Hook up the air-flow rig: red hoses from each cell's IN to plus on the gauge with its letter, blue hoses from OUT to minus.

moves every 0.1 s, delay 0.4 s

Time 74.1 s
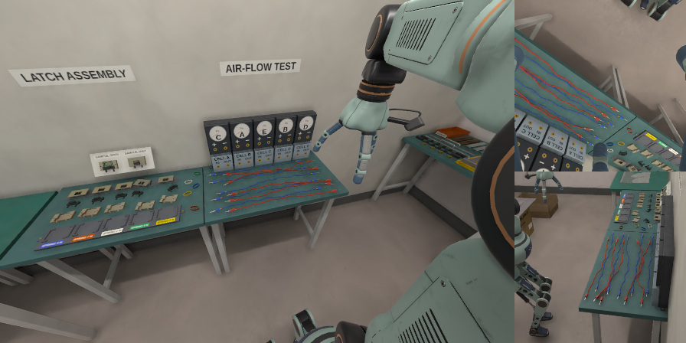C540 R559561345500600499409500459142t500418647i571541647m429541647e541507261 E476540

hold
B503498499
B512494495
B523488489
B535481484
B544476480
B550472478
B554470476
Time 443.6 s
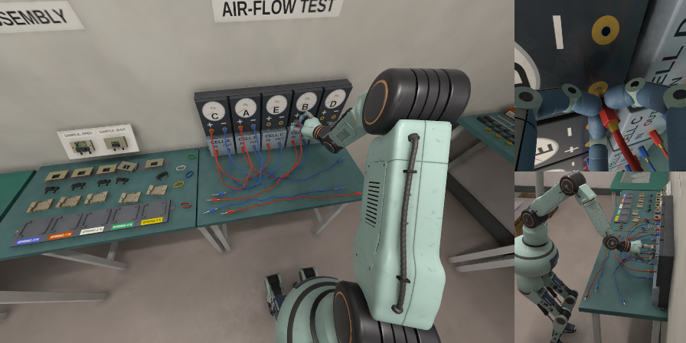C554 R550629423463536586468582452008t500493628i513505632m486505632e561538317 E490554

R499499508
R498499509
Rt500503499i482491486
R499500504t500505498i485493490m514494490
Rt500507497
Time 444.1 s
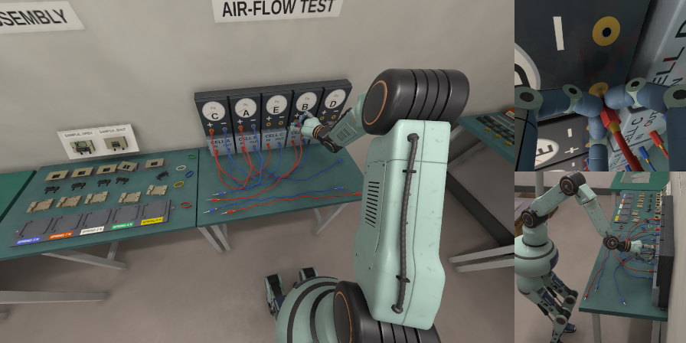C554 R550629424463536586468582452007t500494627i513506632m486506632e561539318 E490554

Rm513495491
Rt500508496i486494490m514494490
hold
R499502499t500501504i498500503m502501503
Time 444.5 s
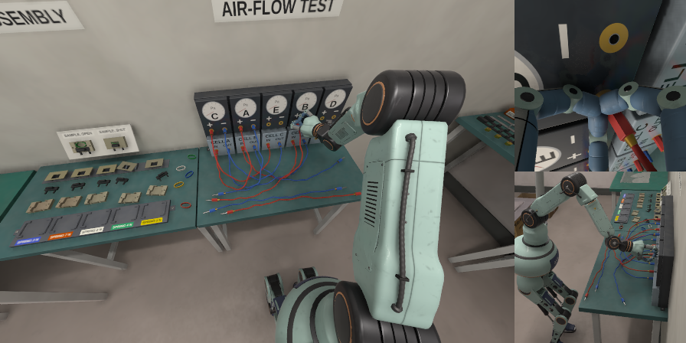C554 R549629425463536586468582452000t500494628i507503629m492502629e561539318 E490554

R497507496501501500500m503500503
R496511492503502499500i497500502m503501502
R498510487503503498500t500501499i496501497m505500497
R500507482502504498500t500503498i494501496
R501504477502504498500t500506496i490501494m511501494
R502502478502504497500t500509494i485499491m515499491
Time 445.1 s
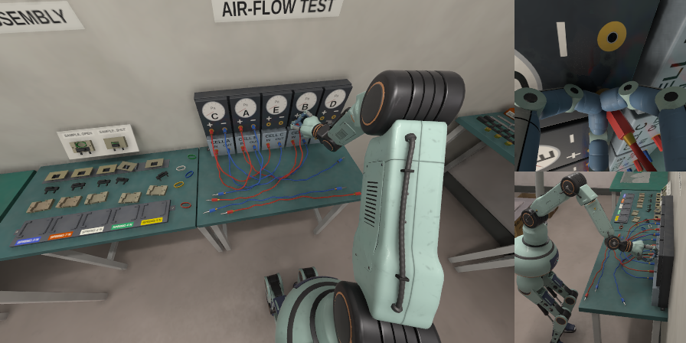C554 R549630425463535586468582453000t500494632i509502633m491502633e560540318 E490554

R502498489t500506496i487497492m512496492
Rt500504497i488497493m511497493
Ri489497494m510497494
Rt500503498i490498494
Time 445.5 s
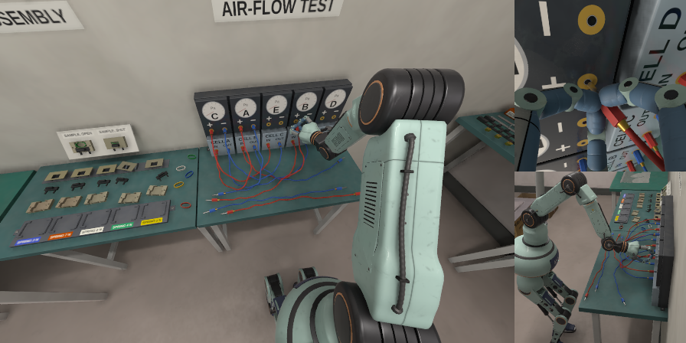C554 R549632418469533589468585458002t500494633i511502634m490502634e559538317 E490554

R500500498t500504497i488497493m511496493
R501500495498499501500t500507495i485495490m514495490
R502499494495497502500
R501498495492494502500
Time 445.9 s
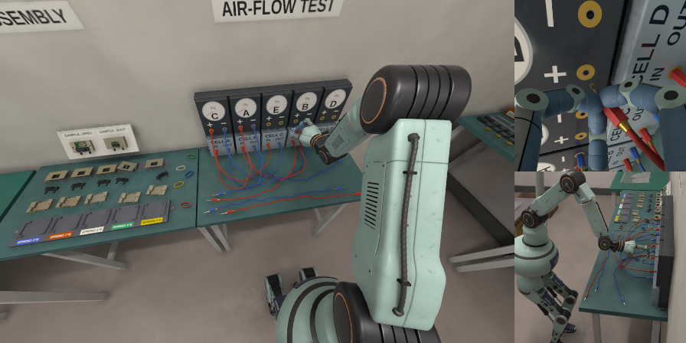C554 R550632416471532590469586460001t500495632i510502634m490503634e558537316 E490554

R500499497489492502500
R501498498486492500500
R502497498485492497500
R501497498486493494500
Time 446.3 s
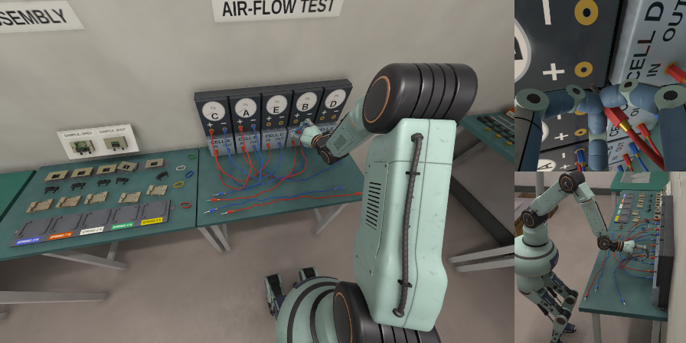C554 R550631414469534589468584456000t500495632i510502634m490503634e559536315 E490554

R501497499487495492500m512494491
R501496499489496491500
R501497500492498492500
R500497500495499494500
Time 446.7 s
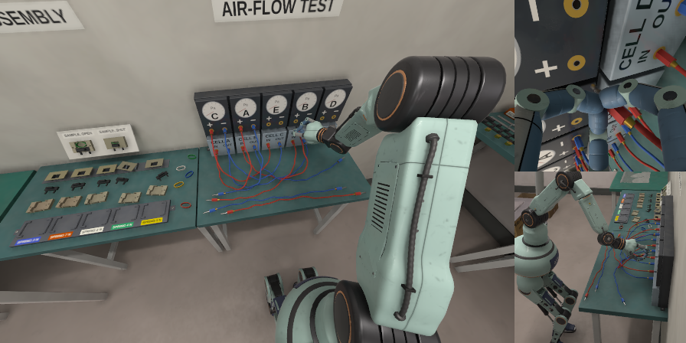C554 R550631413460550577474574438000t500495632i508502634m492503633e561532312 E490554

R500498500497499495500
R500499500m511494492
Rt500502498i493499496m506498496
Rt500500498i495500497m504499497
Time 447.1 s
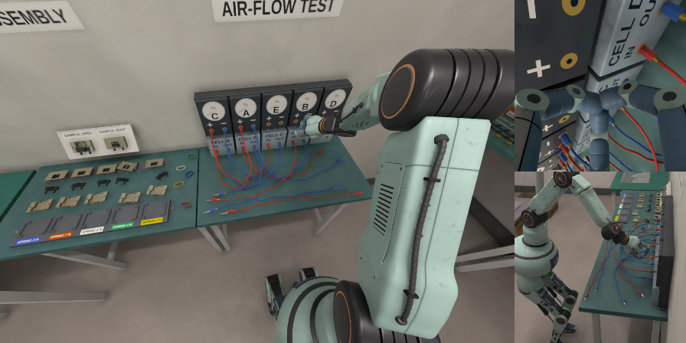C554 R551630412463565566486566426000t500495632i508502633m493503633e560529309 E490554

Rm504500497
R500500497t500501499
R502500489498502500500t500501499i495500497
R505501481497504500500
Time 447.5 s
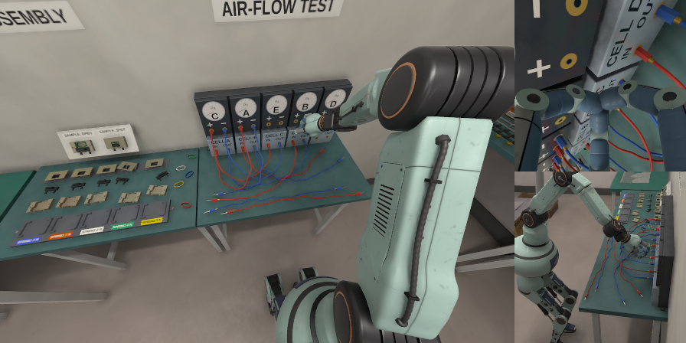C554 R551629412466569564489565425000t500495632i508503634m492503633e559529309 E490554

R510503478496508499500
R515507479495512497500i496500497
R518510484495515496500
R520511488495516496500m504500498
R520511491495516496500
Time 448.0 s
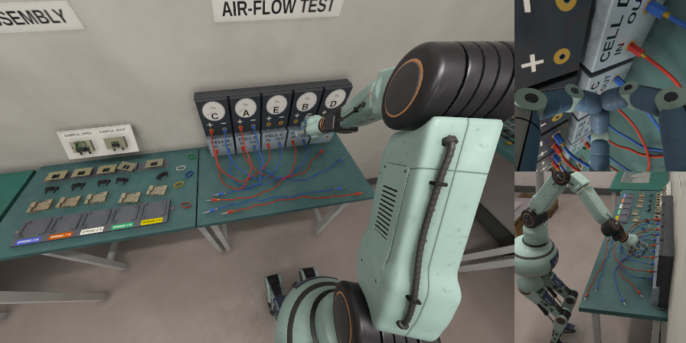C554 R552629408467570563487563424000t500494632i508504633m492504633e559526306 E490554

R520511492495516496500
R519511493495516495500
R519511494495516495500
R518511496496516495500t500500499
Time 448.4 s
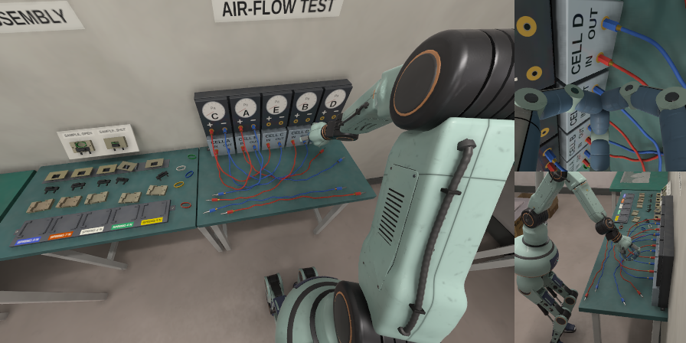C554 R560633401484576564474559423000t500494632i508504633m492504633e558523302 E490554

R518511498496517494500m503499498
R518511500496517494500
R518510501496517495500
R518511502496517495500
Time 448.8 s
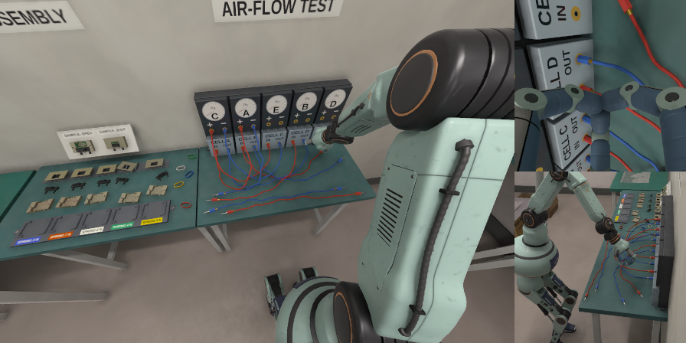C554 R570638397503580560459556428000t500494631i508504633m493505633e556523303 E490554

R518510505497516495500
R518511506497517495500
R517511507497517495500
R517511509498517495500t500501500
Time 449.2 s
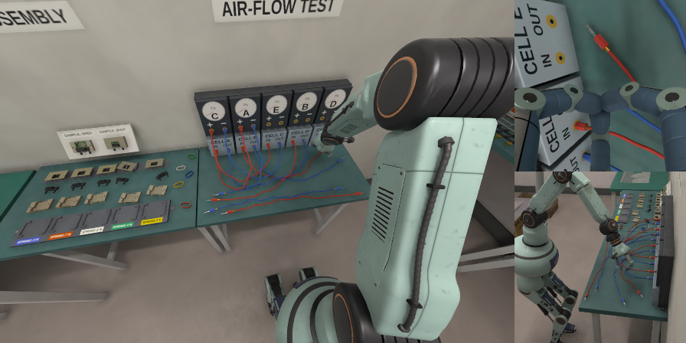C554 R578642396524582551446555436000t500494631i508504632m493504633e555527306 E490554

R517511511499517496500
R517511513499517496500
R517511514499517496500
R517512515500517497500
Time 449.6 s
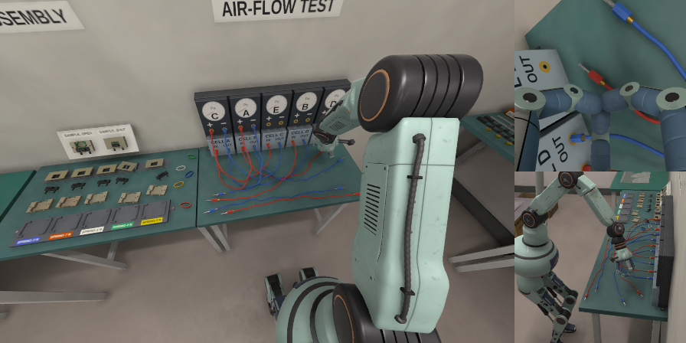C554 R586647398541582539436556448000t500494631i508504632m493504633e554533313 E490554

R518514516501517497500
R519516516501516498500
R519518515501515498500
R517522513502511499500
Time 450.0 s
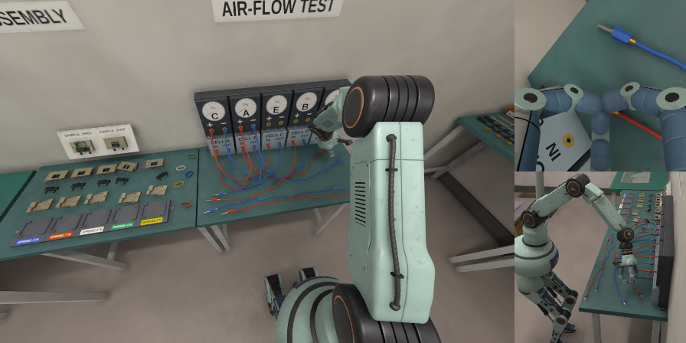C554 R594652403553581526428559465000t500494631i508504632m493504633e554544322 E490554

R512524510501507499500
R506521505
R501516501
R500508500
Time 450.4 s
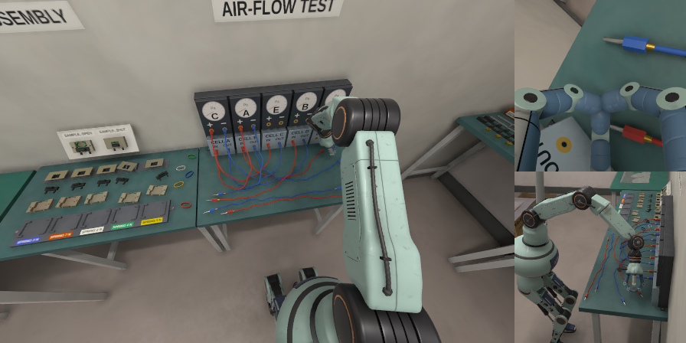C554 R602658409560579512423562484000t500494631i508504632m493504633e557560330 E490554

hold
hold
hold
Rt500498501i499500499m501501499
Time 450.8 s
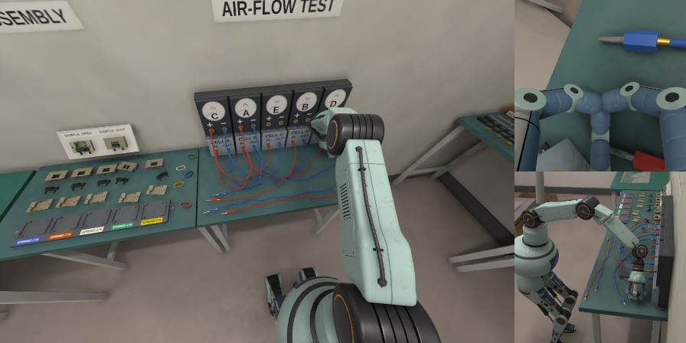C554 R605667411562578508422562489000t500494631i508504632m493504633e558570334 E490554

Rt500490501i505504500m494505500
Rt500484502i511508500m489508500
Rt500485500i512507500m488507500
Rt500491500
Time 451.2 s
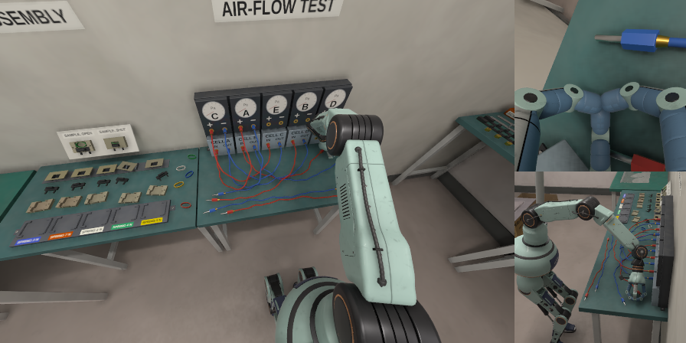C554 R605668411562578509423562489000t500494631i508504632m493504633e558571334 E490554

Rt500497500i507503501m493503501
hold
Rm497501501
Rt500501500
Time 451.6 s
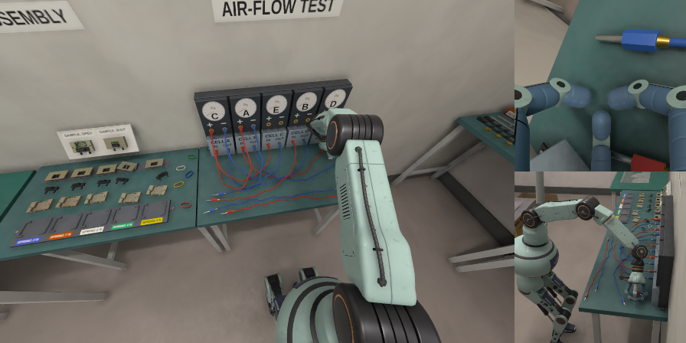C554 R605668412562578509423562489021t500480633i515509632m485510632e558570334 E490554

Ri501501502m499500501
R500497500t500501500m500500501
R499490500i500501502m501500501
R498485497i499500500m502499500
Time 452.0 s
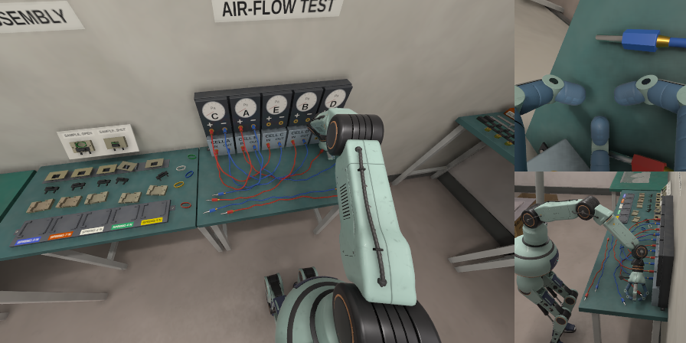C554 R605668412562578509422562489030t500477633i520511632m480511632e558570334 E490554

R496484492i498499499
R494484489
R494486488
R496490492
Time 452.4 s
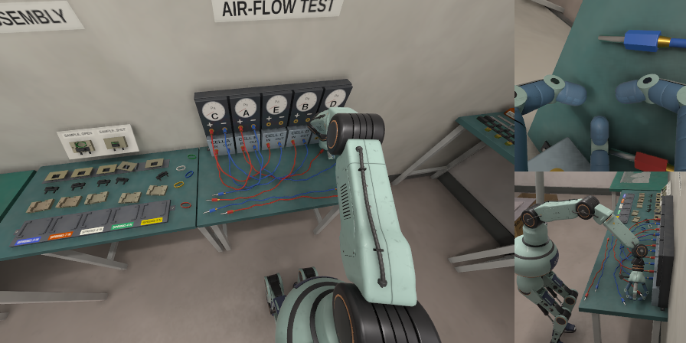C554 R605666411562578509423562489030t500478633i521512634m479511633e558569334 E490554

R498496497
hold
R500500500
hold
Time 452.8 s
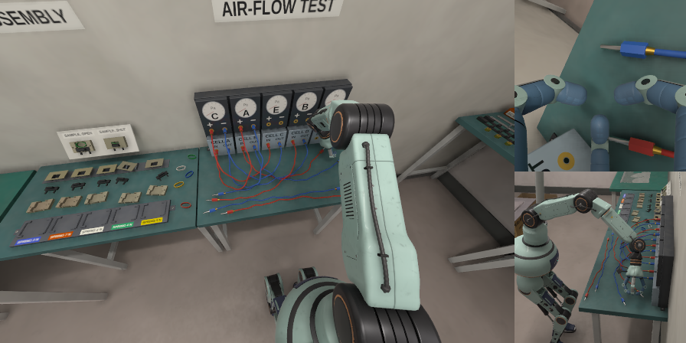C554 R603659407562578509423562489028t500478633i519511633m481511633e557561331 E490554

R496500500499499500500
R490500500499496500500
R488500500499492499500
R490500499500488498500
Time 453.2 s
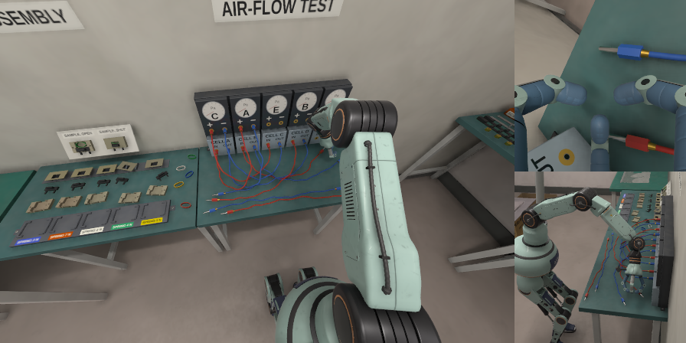C554 R602658406562578509423562489028t500478633i519511633m481511633e556559330 E490554

R491500499500485498500
R492500499500483499500
R492501499500481499500
R493500499500481500500
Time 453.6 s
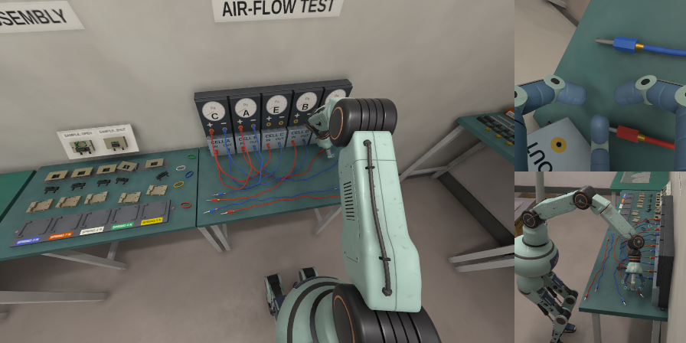C554 R599658407562578513425563482028t500478633i519511633m481511633e555558330 E490554

R493500499499481501500
R493500499499482501500
R493500499500484501500
R493500499500486502500
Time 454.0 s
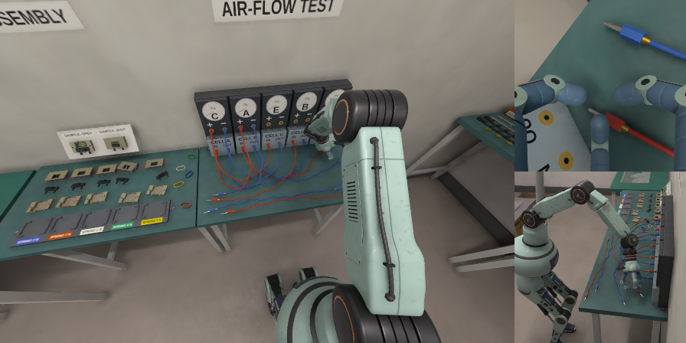C554 R595658407558576529433565463028t500478633i519511633m481511633e554551326 E490554

R494500499499490502500
R495500500499493502500
R497500501500496501500
R499500500
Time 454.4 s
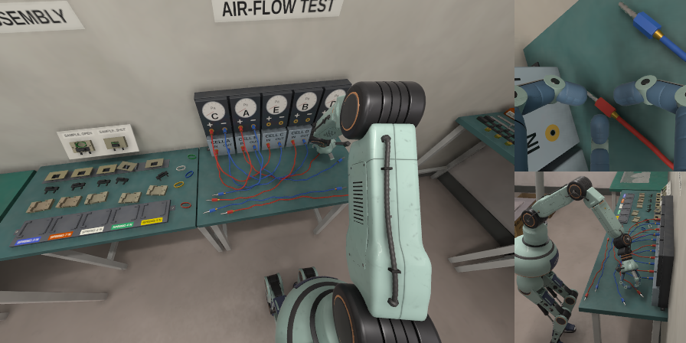C554 R592658407548577542444564447028t500478633i519511633m481511633e555546323 E490554

hold
hold
R499504505501500500500i499499499m502500499
R498508510t500502499i496498498m504498498
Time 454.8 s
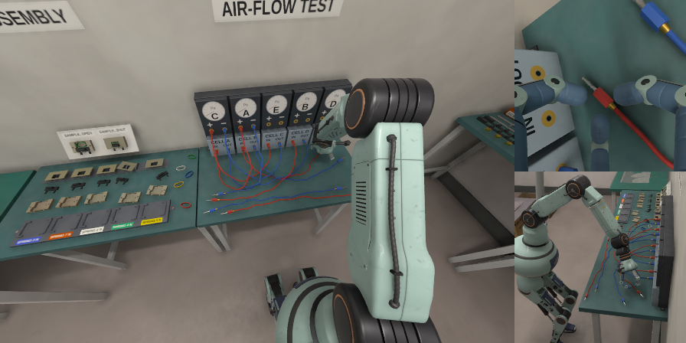C554 R590658407542578546448562441028t500478633i519511633m481511633e556544322 E490554

R497512513501500500500t500502500i498499500m502499500
R497514512t500502499i497499499m502498499
R499515508t500499501i501500501m499500501
R500514504t500501500i500500501m500500501
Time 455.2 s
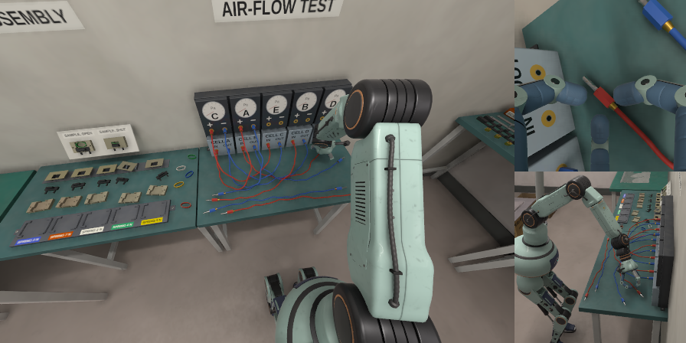C554 R590659409542578546448563442027t500478633i519511632m482511633e556545322 E490554

R500513501m500501501
R500510500t500501500
R500506500499499500500
Rt500505500i495498500m505498500
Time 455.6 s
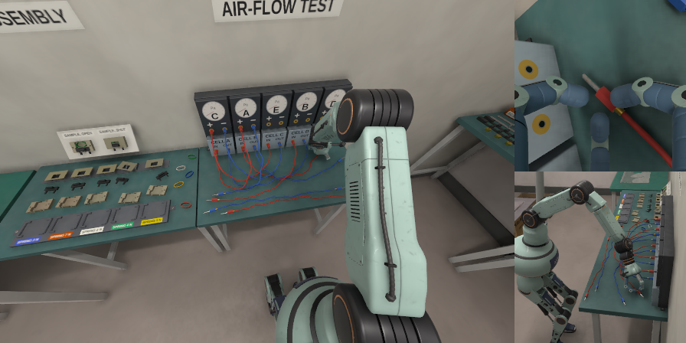C554 R589665413542578547448563442023t500480632i517510632m483509632e556551326 E490554

R501504501500500500500
Rm505499500
Rt500504500i495499500m505499500
Rt500504500i495499500m505499500
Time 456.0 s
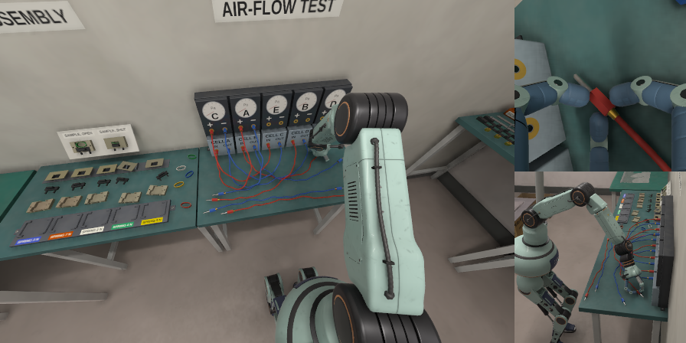C554 R589668413542578547449563441022t500481633i517508633m483508633e556553328 E490554

R501503501t500504500i499502500m501501500
Rt500500499i497501498m503500498
Rt500502498i494499496m506498496
Ri494498496
Ri494499497
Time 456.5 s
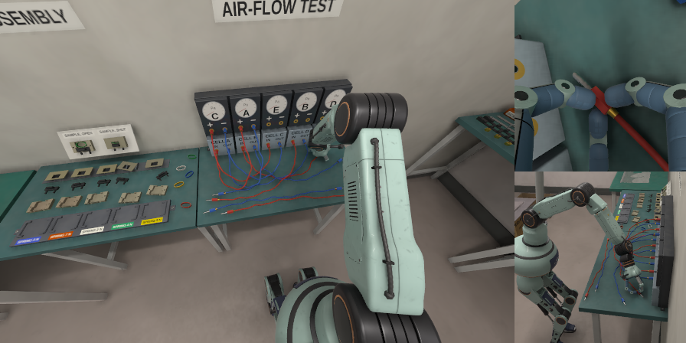C554 R589668413542578547448563442012t500487633i513505633m487505633e556554328 E490554

hold
hold
R501503501m506499497
hold
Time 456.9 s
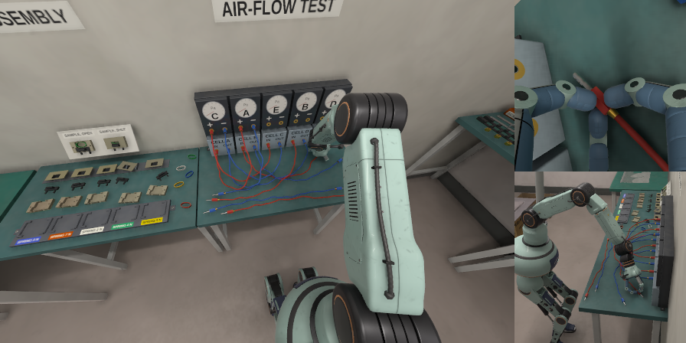C554 R589668413542578547448563442011t500488631i513505632m487505633e556554328 E490554

hold
R501500501
R501496501
R501491501
R500488500
R500492499t500500501
R500497500
hold
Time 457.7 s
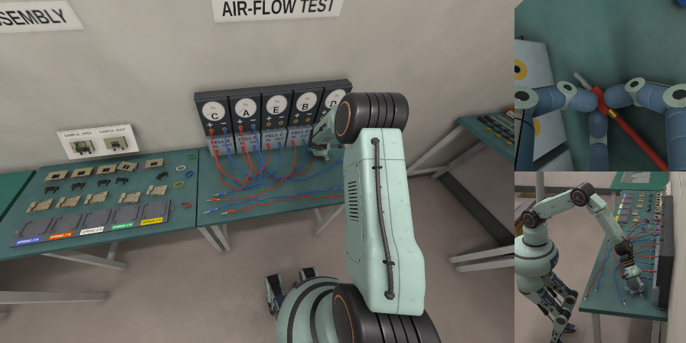C554 R589667413542578547448563442010t500489631i513505632m487505633e556553327 E490554

hold
R497492495500499500500t500501500i493498496m508499496
R494483489500498501500t500503498i490496493m511497493
R493479478498497502500t500504497i488496492m512496492
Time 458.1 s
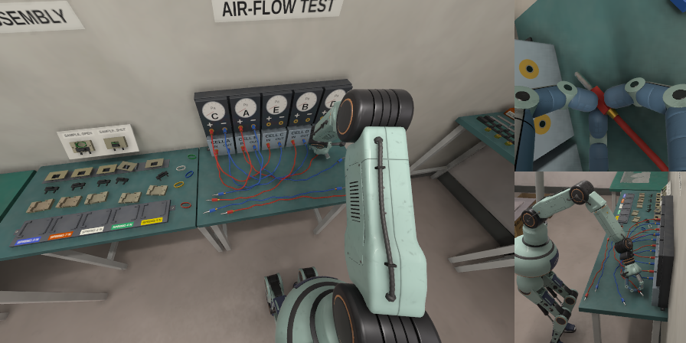C554 R589664413542578547448563442010t500489631i513505633m487505633e556551326 E490554

R495480468496495503500
R499487458495494505500t500502499i488496492
R503495450493494507500
R502499446493493508500
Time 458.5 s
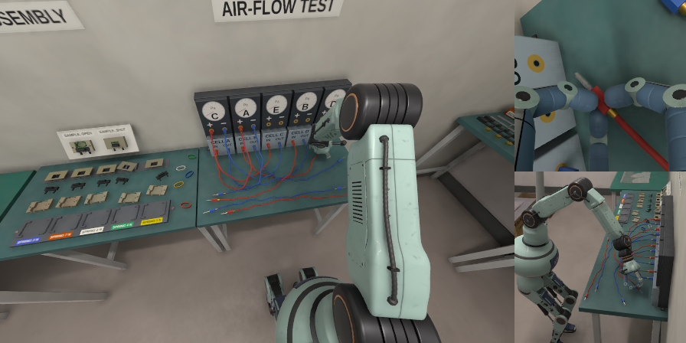C554 R587660410540578547449562441010t500489631i513505633m487505633e555547324 E490554

R497499446493492509500t500500501i487496492
R487497448494490510500i487496491m513497491
R479495452496489511500
R472491457498488511500i487497491
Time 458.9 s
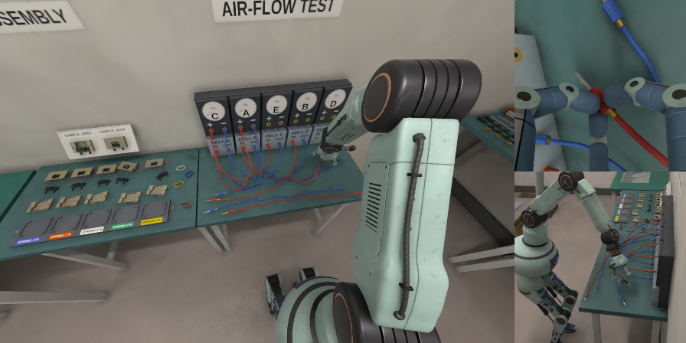C554 R587655391530585544450553432009t500491629i513505633m487505633e557534314 E490554

R468487465499487511500
R467481478502486510500
R469475492505486509500
R474470508508486508500t500500501
